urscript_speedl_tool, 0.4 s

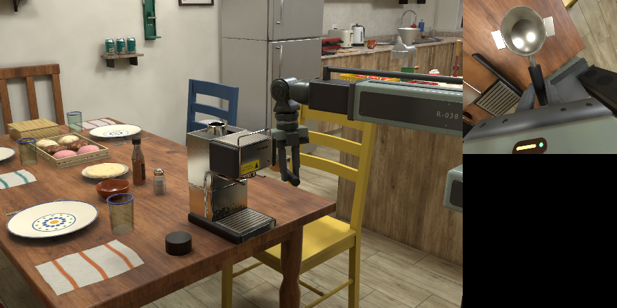R 170 488 1306, 7 99 -8, 96 -5 27, 25. Camera 613, 0 31 95, 100 1 0

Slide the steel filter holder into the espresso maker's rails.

speedl(in_tool([-0.214, 0.058, 0.017, -0.11, -0.13, -0.57]), a=5)
rq_move(220)
